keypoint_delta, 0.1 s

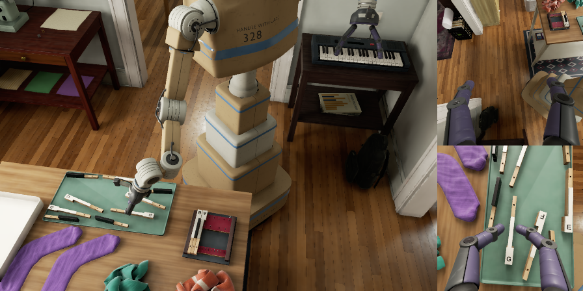R -313 1082 651, -44 90 2, 11 3 99, 19, tips 0 -18 146, 0 18 146. L 499 719 1056, -7 82 -57, -98 5 19, 126, tips 0 75 146, 0 -74 147. Base. Camera 1149, 0 76 65, 100 0 0

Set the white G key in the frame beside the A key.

R495509496494499509500497517t500499500i500501500 L500500500 B500500500
